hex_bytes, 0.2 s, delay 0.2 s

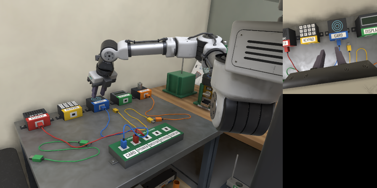R -180 320 814, -29 90 32, 73 -1 69, 32. Base. Camera 1286, 1 36 93, 100 -3 0

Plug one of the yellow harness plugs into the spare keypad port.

75092590380A7F37D9B49800800800
